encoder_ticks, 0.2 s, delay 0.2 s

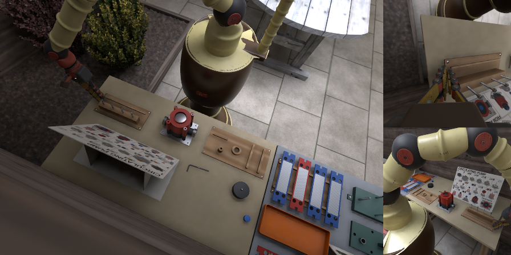R joints 53 45 26 69 15 58 116, 439 -442 827, 0 38 -93, 0 93 38, 1. Torso joints 260. Base. Camera 827 124 1756, -41 -9 -91, -39 92 8
2653,2565,2345,2833,2222,2711,3372,1,260,0,0,2048

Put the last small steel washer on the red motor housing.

2653,2558,2347,2838,2221,2705,3374,0,260,0,0,2048
